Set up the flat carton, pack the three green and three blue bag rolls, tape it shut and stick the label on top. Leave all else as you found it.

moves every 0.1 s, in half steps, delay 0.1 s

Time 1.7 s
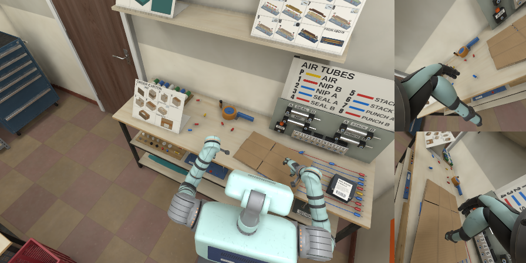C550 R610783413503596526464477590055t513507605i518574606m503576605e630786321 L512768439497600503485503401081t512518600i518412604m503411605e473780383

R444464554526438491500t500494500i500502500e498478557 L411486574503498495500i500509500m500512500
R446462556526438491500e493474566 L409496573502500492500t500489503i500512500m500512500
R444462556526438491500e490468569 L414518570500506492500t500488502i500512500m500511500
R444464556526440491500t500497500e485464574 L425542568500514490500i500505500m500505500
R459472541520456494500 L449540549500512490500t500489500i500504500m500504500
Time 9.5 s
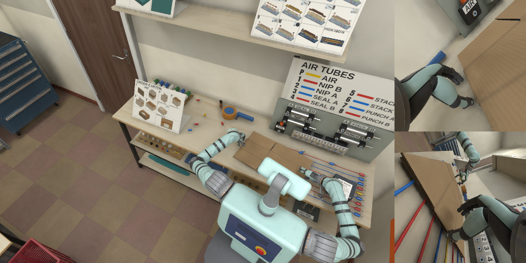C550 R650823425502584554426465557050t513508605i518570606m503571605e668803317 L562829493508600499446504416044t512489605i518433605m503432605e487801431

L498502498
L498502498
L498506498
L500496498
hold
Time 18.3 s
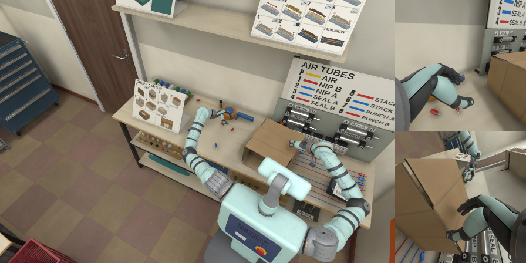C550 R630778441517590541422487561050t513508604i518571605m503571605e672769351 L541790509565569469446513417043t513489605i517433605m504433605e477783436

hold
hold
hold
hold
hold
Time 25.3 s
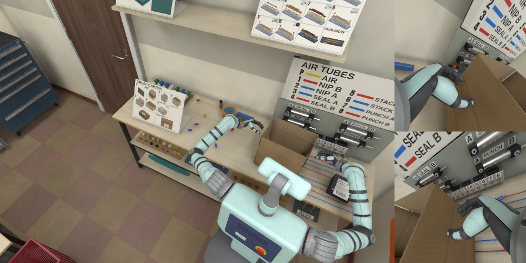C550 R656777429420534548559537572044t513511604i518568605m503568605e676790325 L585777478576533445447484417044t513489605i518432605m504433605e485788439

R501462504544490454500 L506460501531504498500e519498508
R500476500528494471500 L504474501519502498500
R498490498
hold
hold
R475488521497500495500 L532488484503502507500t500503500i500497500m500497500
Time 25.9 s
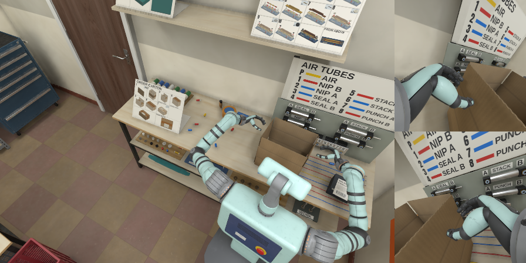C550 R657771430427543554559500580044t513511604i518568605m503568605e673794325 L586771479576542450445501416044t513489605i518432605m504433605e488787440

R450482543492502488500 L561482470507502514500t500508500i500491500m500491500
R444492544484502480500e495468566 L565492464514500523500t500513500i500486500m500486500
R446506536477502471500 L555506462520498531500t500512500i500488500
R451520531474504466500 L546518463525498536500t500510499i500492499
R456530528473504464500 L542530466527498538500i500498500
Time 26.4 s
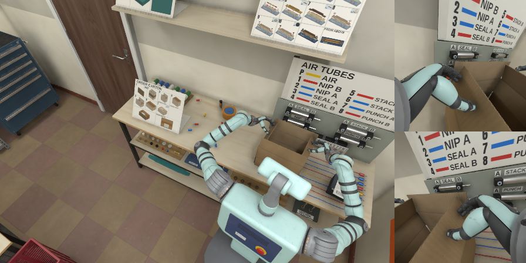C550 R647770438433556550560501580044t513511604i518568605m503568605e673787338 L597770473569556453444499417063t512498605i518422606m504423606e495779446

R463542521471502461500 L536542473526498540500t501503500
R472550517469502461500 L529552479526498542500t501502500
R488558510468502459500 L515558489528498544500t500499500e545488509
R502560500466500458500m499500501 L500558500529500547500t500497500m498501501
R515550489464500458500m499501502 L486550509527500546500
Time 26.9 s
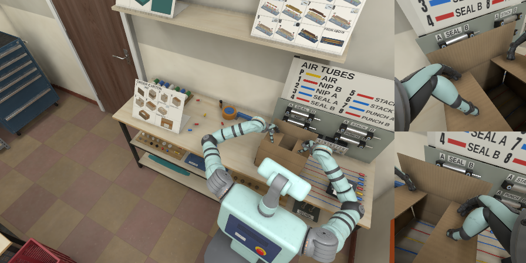C550 R639783444465589529562499578044t513511604i518568605m504567604e669776352 L605783467539589476446501416076t513506604i518418605m506417605e506772451

R524538482466500458500 L476540516528500544500m497501500
R522524482472500466500m498502502 L477524514523500537500m497501500
R515514485481502476500 L482514509517498528500m496501500
R510506492490502488500m498503501 L489506504509498516500
R505500495496500497500 Lm496501500
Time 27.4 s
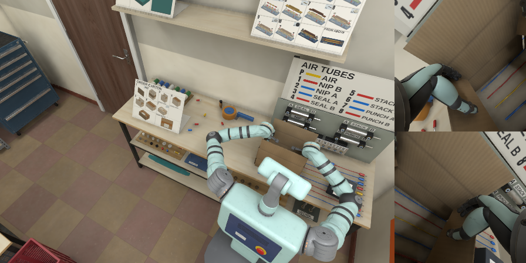C550 R644793441495600504562500579044t513511604i518568605m504567606e667770358 L600793471506600497445500416072t513503604i518418605m506418605e512767452

R503498496m498503500 Lm496502500
L498498500
hold
hold
hold
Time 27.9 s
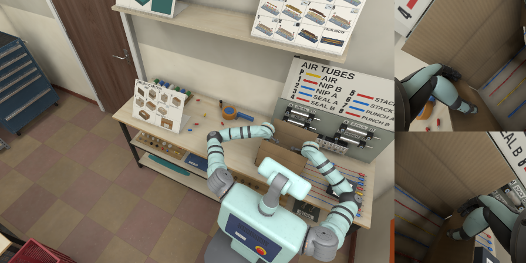C550 R645794440499600501562500579044t513511604i518568605m503568606e666769358 L600794471501600499445500416072t513503604i518418605m503418605e513767452

hold
hold
hold
hold
Rm498501499
hold
Lm498501500
hold
Lm498500500
hold
Lm499500500
Rm499501501
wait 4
R498494498503502505500 L500494498499498496500
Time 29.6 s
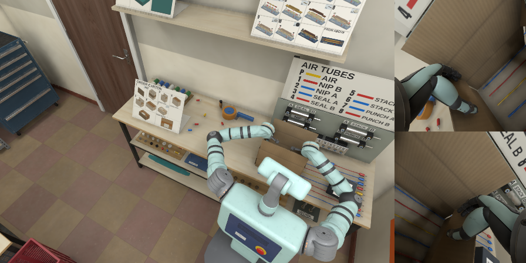C550 R645794440499600501562500579045t513511604i518568605m503568605e666769358 L600794471501600499445500416072t513503604i518418605m503419605e513767452

R487480505516502522500m500501500 L512480490486498479500
R477460514531502539500 L522460482474500460500m498499500
R477430512534500542500m500499500 L521430480470500455500
R480408506531500539500 L516408483474500458500
R489398502523500527500m500499500 L508396489482500470500m501500500
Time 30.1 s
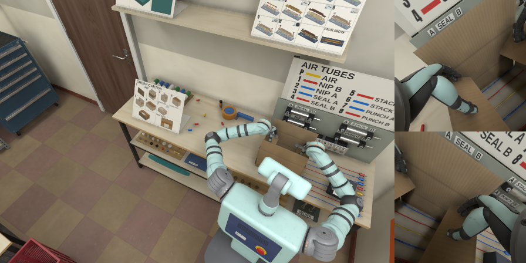C550 R641788443480597515562500578045t513511604i518568605m503569605e668771355 L604788468521597486445500416072t513503604i518418605m502419605e509768452

R496394499513500517500 L503394496489500483500
R498394500510500512500e499454516 L500394498492500488500m502500500e517458508
R500402498508500510500e497458516 L500402498492500490500
R501440496505500505500 L501440496495500493500
R499478496 L499478496
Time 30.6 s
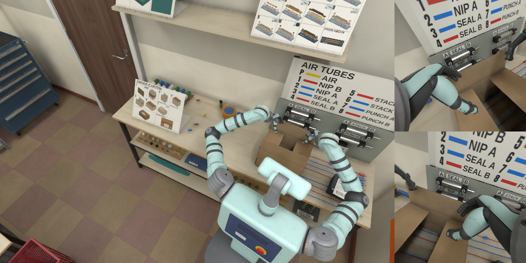C550 R638757445461587531562500578044t513511604i518568605m503568605e670760357 L606757467541587473446499416072t513503604i518418605m503418605e511757454

R498494498
hold
R493498493504498499500 L504498499
R460496467528492493500 L526496501490498500500
R423492439554484487500 L552496505482496498500
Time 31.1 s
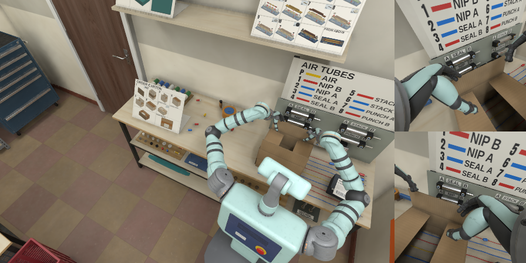C550 R637755444461586532562499579044t513511604i518568605m503568605e670760357 L606755467543586472446500416072t513503604i518418605m504418605e511756454

R407492426564480485500 L562496505480496498500
R407498428564478485500 L561502502478496498500
R423524445554482487500 L547528499482496496500
R448548467538488492500 L528552493488496498500
R478542498 L504542482490496500500
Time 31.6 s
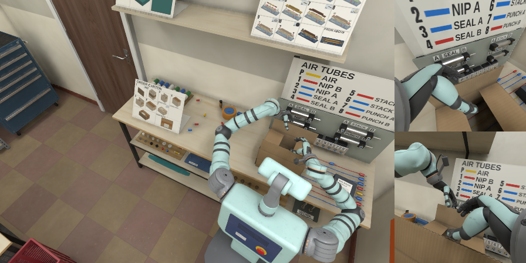C550 R616756429463564568545448573044t513511604i518568605m503568605e669784346 L621758468545579458448485416072t513503604i518418605m504418605e525757453

R505524524502498500500 L486520471489498504500
R517514534494498501500 L479506465484500507500
R521510535491500502500t499500500 L479502465480500510500
R521514535491502504500t498501500 L482506468478500510500m499503500
R521520535489502504500 L484512470480498508500m498506501
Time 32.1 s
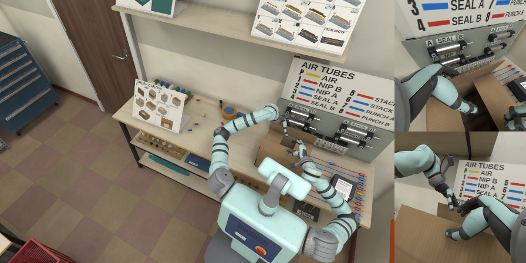C550 R616763434462561569543446572046t515509604i518568605m503568605e668790344 L619764460542574448451471418075t513503604i518417605m505413605e522759453

R518526532487504501500t495503500 L483522472i499502500m498508501
R515530528489504502500t493503500 L485530474498502502500m497510501
R512534523489502502500t492503500 L486536477509502498500m497510501e480536496
R509536516489502502500t492502500 L490542480520502492500m497510501
R504536509489502502500t491501500 L491544484529502488500m496508501
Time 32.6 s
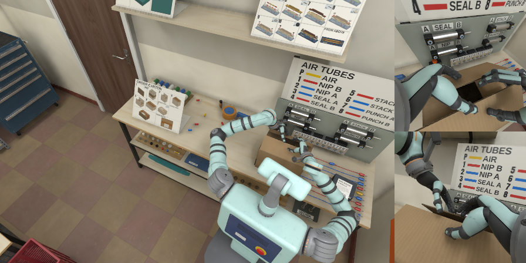C550 R621770442460567562546456577043t517512604i518568605m503568605e668788345 L615770454542573446451467419073t513503604i517419605m506416605e517762453

R502534502489502502500t490500500 L494544489531500486500
R500528498491502502500t490497500 L495538493529500486500m496504501
R498524498491502502500t490495500 L499532496525500487500m496501501
R498520498494500501500t491493500 L500528498518500490500m496499501
R498516498496500501500t492491500 L500522500513500495500m497497500
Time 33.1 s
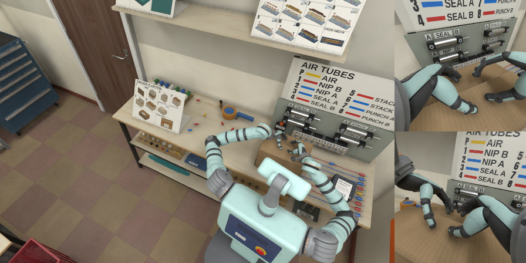C550 R621778443459571557548464580037t513518604i518568605m503568605e666790345 L614780452552579467448498414069t513503604i517419605m504425605e510775450

Rt493489499 L500518500506500499500m496495501
Rt494488499 Lm496494501
Rt495487499 Lm495493501
R500504500t495487500 Lm495492501
Rt496486500 Lt498500500m494491501
Rt496485500 Lm494490501
Lt498501500m494489501
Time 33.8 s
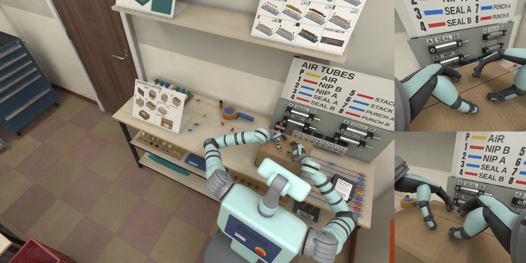C550 R621780442458572556549466580040t511516604i518568605m503568605e666790345 L613781451555579473448507415069t514502604i517419605m504424605e509778449

Rt496484500 Lm493488501
Rt496483499 Lm493487500
Rt496483499 Lm493487500
Rt496484499 Lt497502500m493487500
Rt496484499 L503514505m493487500
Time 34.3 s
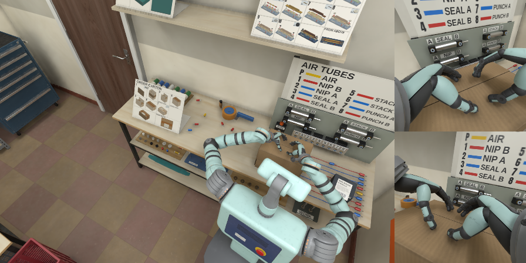C550 R621779442458572555549466581043t512512604i518568605m503568605e666790345 L613781451555579473448507415069t514502605i517419605m504421605e509778449

hold
Lt497503499m493487499
hold
R498500502t496485499i500502501m500502500 L503512505
R498478502 L504498503m496495500
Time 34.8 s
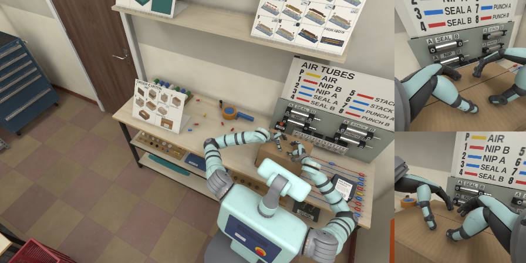C550 R621779442458572555549466581045t513511604i518568605m503568605e666790345 L613781452555579473448507415073t514503605i517419605m503416605e509778449

R500452500t496487498 L502484502t499495501i500504501m499503501
R507430493t499500500 L500472502t499487501i500508501m502510500
R513418484t502509501e525442509 L498464500t500476501i500514501m502513500
R529410469500500500500t503511502 L494458501t500471500i500516500m501515500
R547408452496500501500t503509501 L489452502t500482499i500508500m500510500
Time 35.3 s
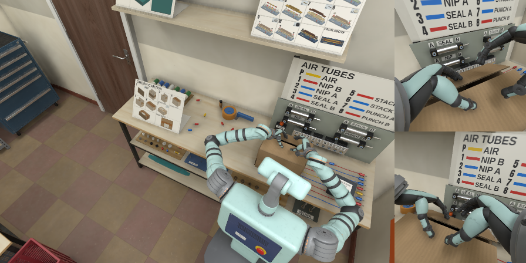C550 R624763441459572555549466581055t511502604i518570606m503569605e670781348 L613775452554579472448505415056t514492606i517429606m504419605e510774451

R557426432491502502500 L485450505t499495499i500501500m500507500
R563446413489504504500 L480450508t499510500i500492500m500498500
R566454407487504505500 L474448509500502500500t499517501i500488500m500494501
R566456407485504505500 L465450511t499508499i501499499m500504500
R564456407485504505500e529456408 L456458515500502502500t499508499i501497499m500502500
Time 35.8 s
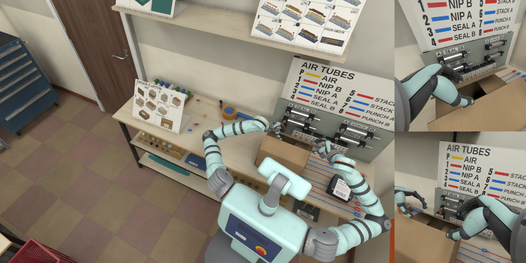C550 R639747422458575551552474582048t513509605i518570606m503570605e682764333 L609763455554579471448505415049t513488606i517428606m504424605e507765452

R564456407485502505500e519458410 L448466516499504504500t500509499i500494499m500497500e466484495
R564456409483502505500e513460409 L441474517499504504500t500511500i500490500m500491500
R566456409485504505500e504460413 L440480516499506504500i500492500
R566456407485504505500e496460409 L438482516499506506500
R566456407485504505500e489456416 L438482516499504506500
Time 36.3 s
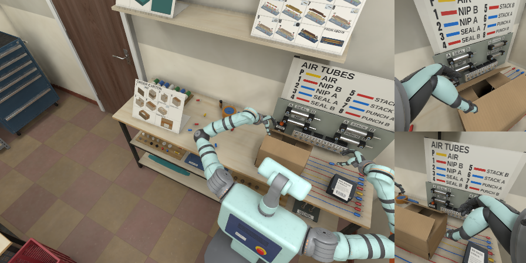C550 R659734394455579541556489582048t513509605i518570606m503570605e687752306 L592754460550580469444503417071t513502605i518419606m504419605e495759451

R566456407485504505500e485464423 L438482516499506506500
R562460415485504505500e482468437 L441484517
R537476448 L465490511499502504500
R512492482
hold
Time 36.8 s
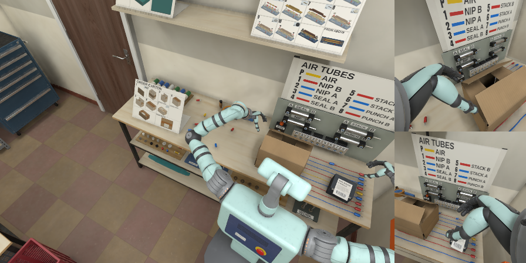C550 R672725374453581534558499581048t513509605i518570606m503570605e683742287 L579751463546582466441500419072t513503605i518418606m504418605e483755446

R502500500498500500500 L500498500
hold
hold
hold
hold
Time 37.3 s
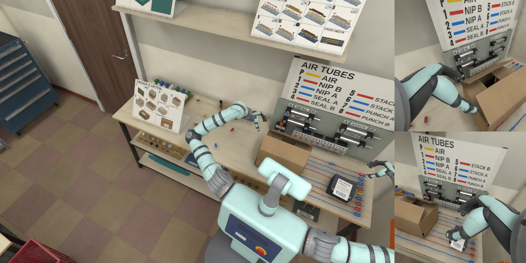C550 R673725374453582534558500581048t513509605i518570606m503570605e683742287 L579751464546582466441500419072t513503605i518418606m504418605e483755446

L498500500
R498500500
L496498497
hold
hold
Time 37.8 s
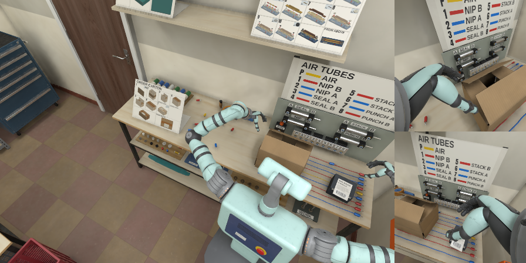C550 R673726374453582534558500581048t513509605i518570606m503570605e683742287 L579751464546582466441500419072t513503605i518418606m504418605e483755446

hold
B500502502
B501507509
B503513519
B505521529
